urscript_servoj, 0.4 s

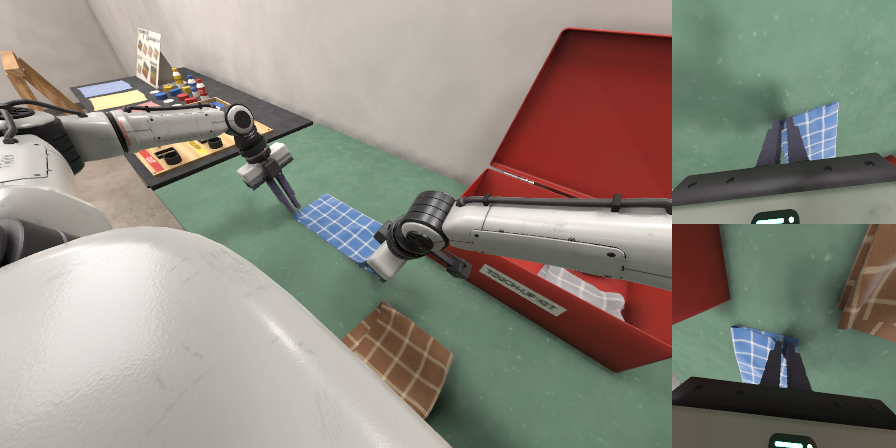R joints 105 -13 -118 84 92 -43 10, 428 198 829, 23 33 -91, -97 4 -23, 10. L joints 115 91 -125 92 107 -67 -99, 416 491 830, 23 -29 -93, 97 -4 25, 11. Torso joints 309. Base. Head 43 46. Camera 129 55 1279, 51 48 -72, 68 -73 0
servoj([1.8348, -0.2259, -2.0600, 1.4644, 1.6022, -0.7443, 0.1676]) # right
rq_move(236) # right
servoj([2.0030, 1.5944, -2.1882, 1.6105, 1.8667, -1.1607, -1.7206]) # left
rq_move(234) # left
set_torso([0.309])
set_base([0.000, 0.000, 0.0000])
set_head([0.7505, 0.7991])

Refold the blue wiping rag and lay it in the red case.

servoj([1.8405, -0.2217, -2.0550, 1.4713, 1.6045, -0.7481, 0.1685]) # right
rq_move(176) # right
servoj([2.0066, 1.5940, -2.1796, 1.6100, 1.8638, -1.1844, -1.7124]) # left
rq_move(184) # left
